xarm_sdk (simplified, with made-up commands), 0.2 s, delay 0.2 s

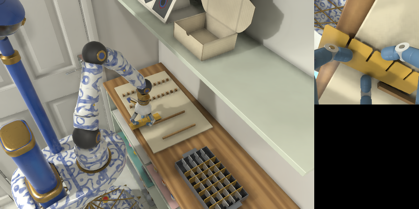R 387 86 24, -9 2 -100, 99 -14 -9, 47, tips 0 -31 135, 28 15 136, -28 15 135. Base. Camera -97 -723 1126, 41 57 -72, 80 -60 -1
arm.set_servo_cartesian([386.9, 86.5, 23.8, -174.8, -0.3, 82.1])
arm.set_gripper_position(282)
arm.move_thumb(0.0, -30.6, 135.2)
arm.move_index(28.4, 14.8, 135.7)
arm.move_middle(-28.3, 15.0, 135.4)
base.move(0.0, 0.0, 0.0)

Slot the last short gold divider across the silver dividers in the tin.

arm.set_servo_cartesian([386.3, 85.9, 33.0, -174.8, -0.3, 82.1])
arm.set_gripper_position(192)
arm.move_thumb(0.0, -31.0, 135.5)
arm.move_index(24.7, 14.1, 134.6)
arm.move_middle(-25.2, 14.1, 134.3)
base.move(0.0, -0.1, 0.0)
